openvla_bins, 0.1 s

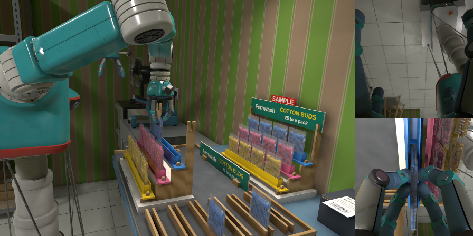R -57 8 772, -3 98 20, -91 -11 40, 11, tips 0 -12 123, 12 0 123, 0 12 123, -13 0 123. L -320 -208 1166, -3 98 20, 90 12 -42, 126, tips 0 73 123, 73 0 123, 0 -73 123, -73 0 123. Base. Camera 372, 3 -98 -21

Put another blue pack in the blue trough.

128 128 128 128 128 128 0 128 128 128 128 128 128 128 128 128 128 128 128 128 128 128 128 128 128 255 128 128 128 128 128 128 128 128 128 128 128 128 128 128 128
